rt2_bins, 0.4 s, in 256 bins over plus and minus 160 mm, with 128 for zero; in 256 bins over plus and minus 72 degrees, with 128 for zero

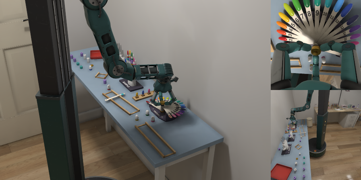R 358 231 833, 1 0 -100, 24 -97 0, 28, tips 0 -22 136, 19 11 136, -19 11 136. Base. Camera 444 -1397 1870, -12 85 -50, 99 14 -1

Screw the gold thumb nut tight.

0 128 128 129 128 128 219 206 128 128 129 128 128 128 128 128 128 128 128 128
